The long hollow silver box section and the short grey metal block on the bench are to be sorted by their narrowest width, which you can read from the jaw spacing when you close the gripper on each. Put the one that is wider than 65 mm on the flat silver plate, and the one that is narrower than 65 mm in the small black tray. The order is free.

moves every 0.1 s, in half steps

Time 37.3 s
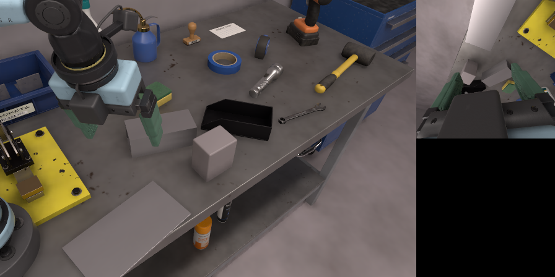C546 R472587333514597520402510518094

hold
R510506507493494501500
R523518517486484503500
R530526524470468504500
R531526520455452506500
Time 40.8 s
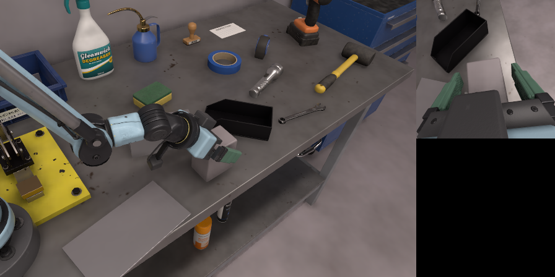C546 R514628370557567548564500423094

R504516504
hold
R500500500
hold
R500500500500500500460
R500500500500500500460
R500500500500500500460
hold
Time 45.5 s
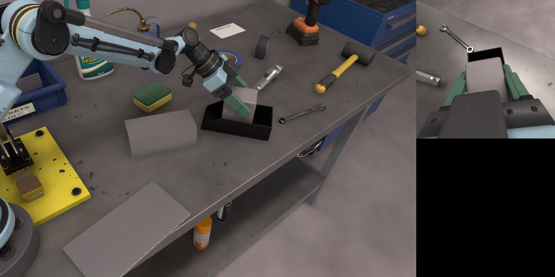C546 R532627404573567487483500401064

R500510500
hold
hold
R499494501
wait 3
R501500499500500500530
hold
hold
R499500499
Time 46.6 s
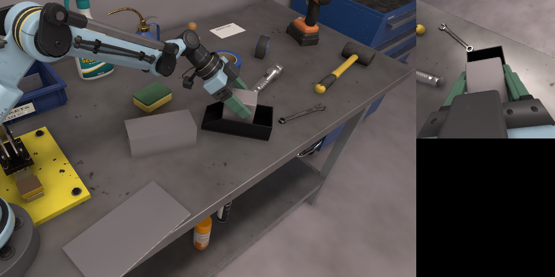C546 R533628404573567487483500401066

hold
hold
hold
hold
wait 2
R500472500
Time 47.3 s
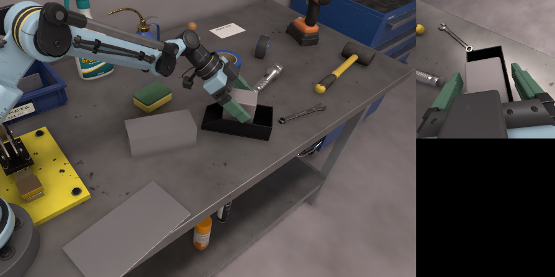C546 R532628404573567487483500401094

R494444503500498500500
R469434509500492500500
R441442511500482500500
R409470503501472501500
R388500485500466506500
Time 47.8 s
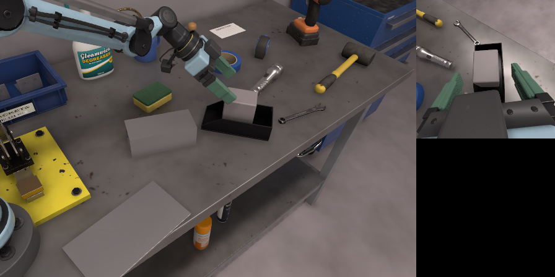C546 R517615405574568499499500400094

R380512465499462513500
R381514449496462521500
R385516439494464525500
R392520438494466525500
R414528448496476518500
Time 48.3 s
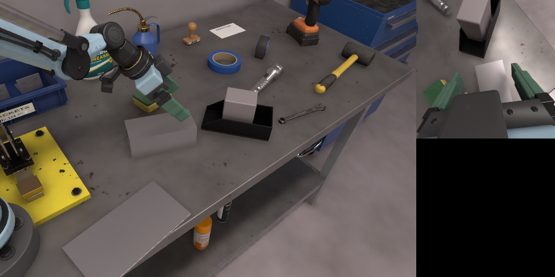C546 R487619391557580519532500405094

R442534462497488508500
R470524479499496504500
R490508493
hold
hold
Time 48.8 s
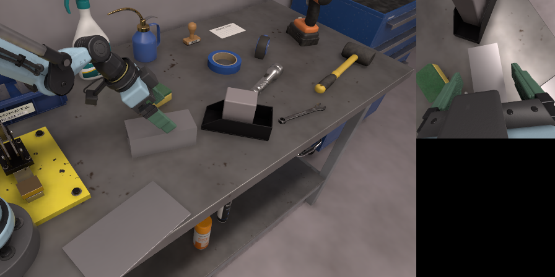C546 R481623387554582520535500406094

R508522503
R514542506
R517552506
R517554506
R513544504
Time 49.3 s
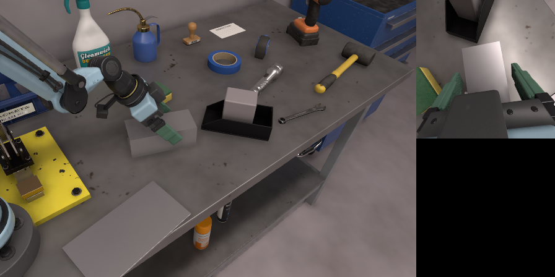C546 R485634388554582520534500406094

R508530503
R504514501
R501504501
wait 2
R500500500500500500460
R500500500500500500460
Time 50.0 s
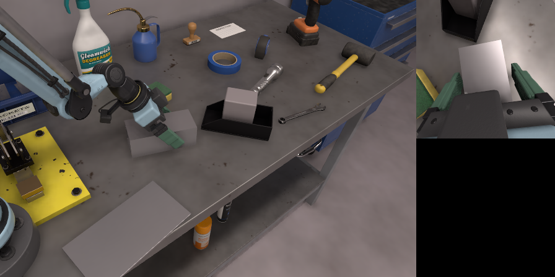C546 R486637389554582520534500406094

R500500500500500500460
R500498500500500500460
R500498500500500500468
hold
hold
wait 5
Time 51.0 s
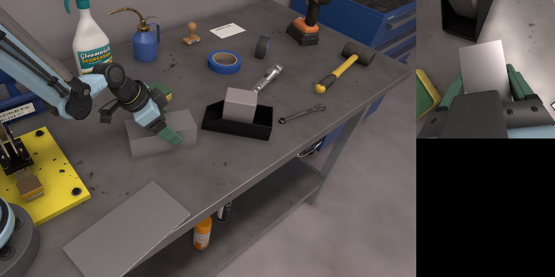C546 R486637389554582520534500406074

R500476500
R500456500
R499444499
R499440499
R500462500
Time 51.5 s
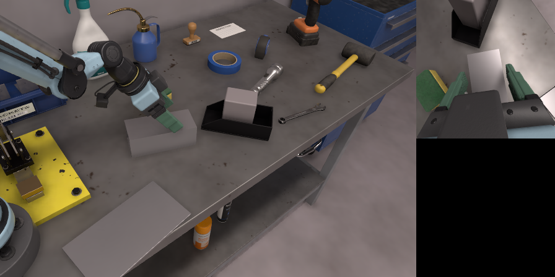C546 R486625388554582520534500406075

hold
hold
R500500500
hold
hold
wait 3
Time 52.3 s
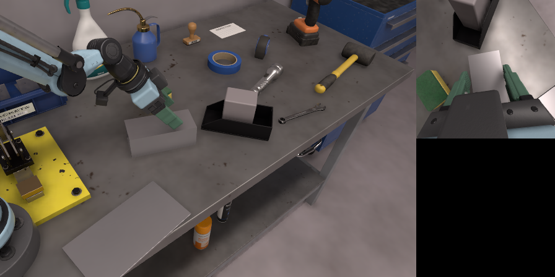C546 R486625389554582520534500406057

hold
R500500500500500500540
R500500500500500500540
R500500500500500500540
R500500500500500500540
R500500500500500500540
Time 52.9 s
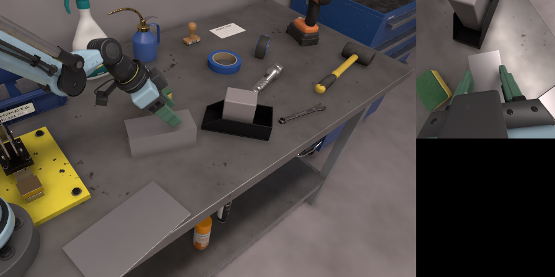C546 R486625389554582520534500406058

R500500500500500500540
R500500500500500500529
hold
hold
hold
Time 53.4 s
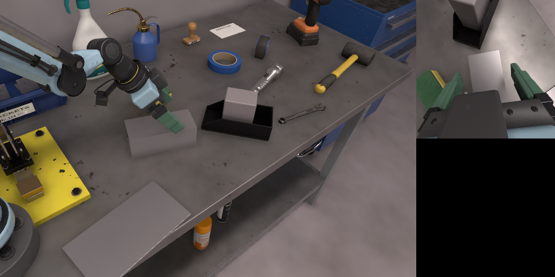C546 R486625389554582520534500406094

hold
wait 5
R500502500
hold
hold
R500512500
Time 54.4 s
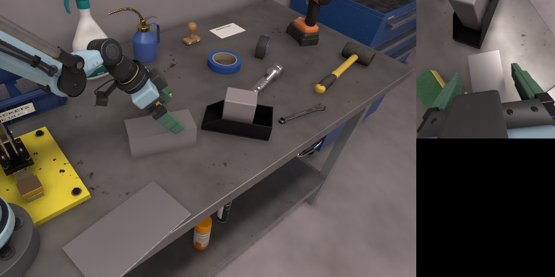C546 R486625389554582520534500406094

R500526500
R500542500
R500550500
R500544500
R500530500
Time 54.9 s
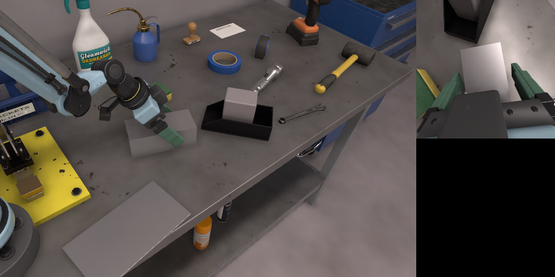C546 R486636389554582520534500406094

R500516500
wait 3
R500498500500500500460
R500500500500500500460
R500500500500500500460
hold
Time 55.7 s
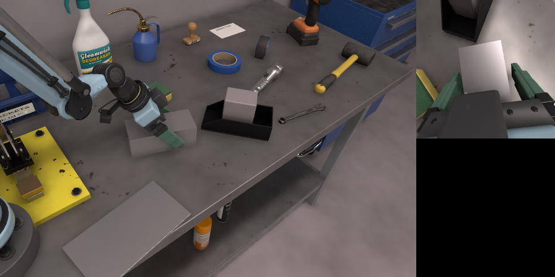C546 R486637389554582520534500406092

R500500500500500500460
R500500500500500500465
hold
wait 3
R500480500
R500458500
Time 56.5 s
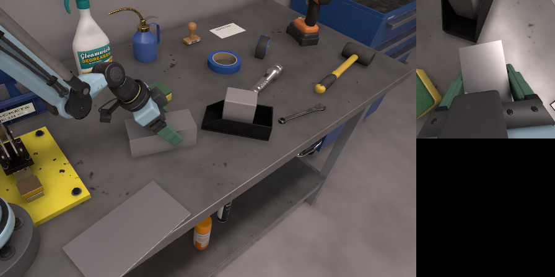C546 R486636389554582520534500406074

R499444501
R499440501
R500460500
hold
R500498500
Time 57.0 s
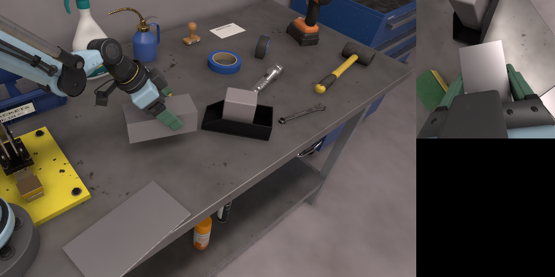C546 R486625389554582520534500406074

R500498500
R499498496
R496500473499498501500
R491500443499494501500
R486500415500486500500
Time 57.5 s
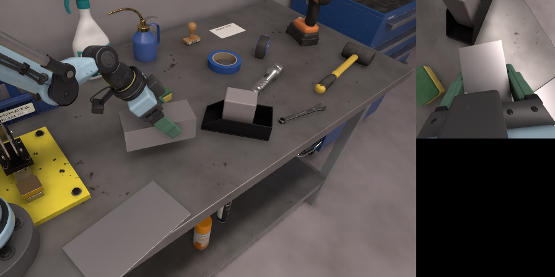C546 R485625381553582522538500407074

R482502394500476500500
R480504387500470500500
R482504388500470500500
R483502395497472500500
R484502405497474500500
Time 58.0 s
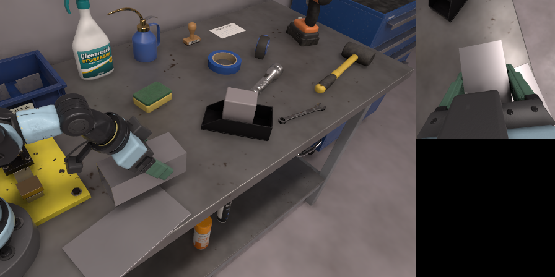C546 R480626351545582535561501421074

R486506412497476500500
R487506417497478500500
R487512428497482500500
R490520439500486500500
R496528465499490501500
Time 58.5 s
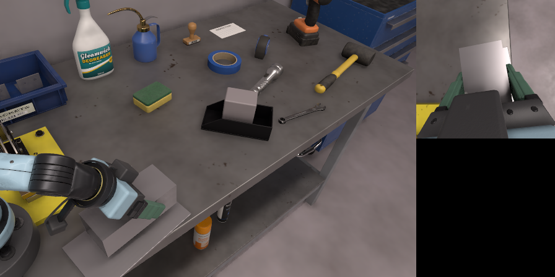C546 R477629332540581543573500432074

R500532489
R500530497
R499522499
R500514500
R500510500
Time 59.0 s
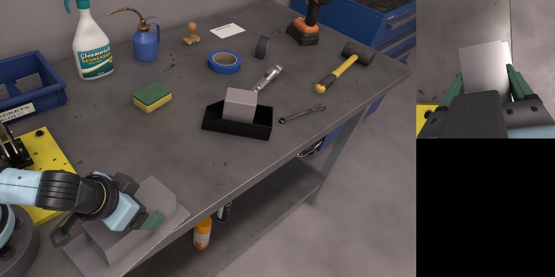C546 R477636332539582543574500433074

R500504500500500500500
hold
hold
R500498500500500500500
hold
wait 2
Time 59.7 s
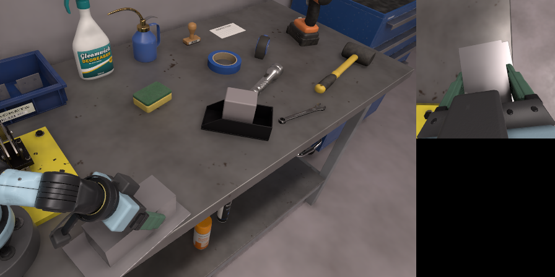C546 R477636332539582543574500433074

R500500500500500500520
hold
hold
R500500500
hold
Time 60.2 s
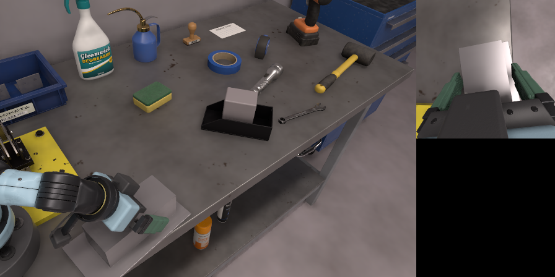C546 R477636332539582543574500433094

hold
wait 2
R497492497
R496482493
R492472492
R492464492
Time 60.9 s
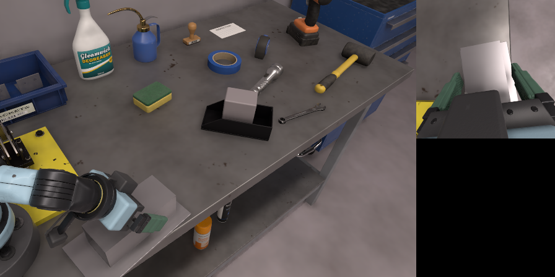C546 R476632330538582543574500433094

R490460490
R492458489499500499500
R490454487
R487450487500500500500
R486442486
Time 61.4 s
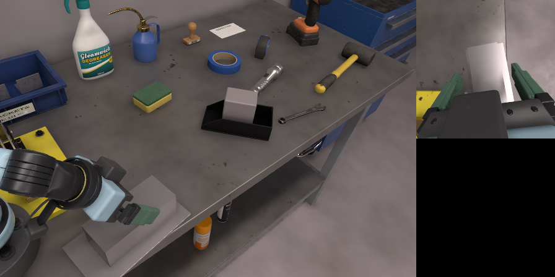C546 R473620327538582543574500433094

R487436484
R487436484
R487444487
R492466492
R497488497
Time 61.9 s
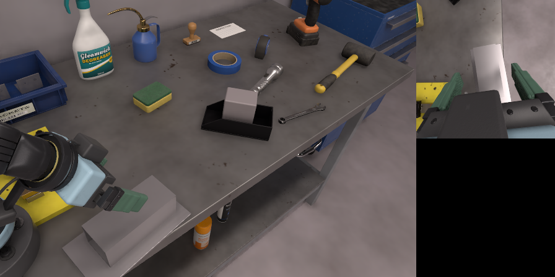C546 R469605324538582543574500433094

hold
hold
hold
hold
hold
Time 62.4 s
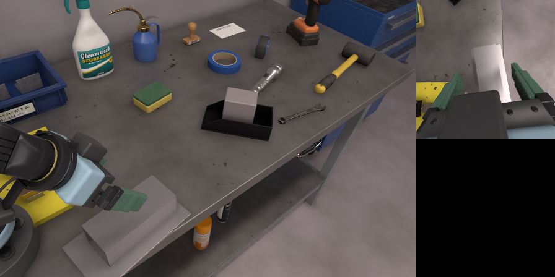C546 R469605324538582543574500433094

hold
hold
hold
hold
hold
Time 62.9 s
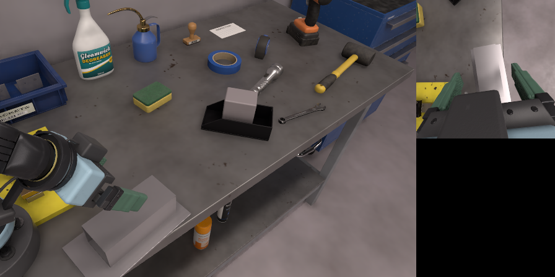C546 R469605324538582543574500433094

done
